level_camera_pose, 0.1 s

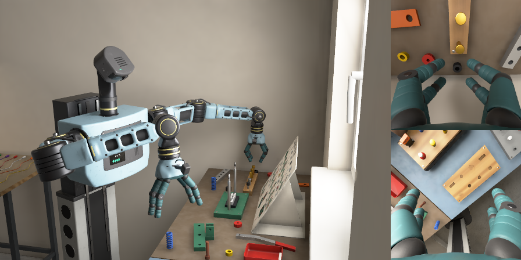R -64 519 1122, 9 98 -15, -83 0 -55, 112, tips 19 -66 131, 19 66 131, -19 66 131, -19 -66 131. L 281 707 2054, 0 100 4, -97 -1 26, 34, tips 19 25 131, 19 -25 131, -19 -25 131, -19 26 131. Base. Camera 1581, 0 26 96, 100 2 0
R484630530509598485417500445112t500500500i500500500m500500500r500500500 L570677763500600504403499526034t500500500i500500500m500500500r500500500 B500500500

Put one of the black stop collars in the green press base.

R484630530510598485417500445112 L571688767501600505403500526034t500501500i500499500r500499500
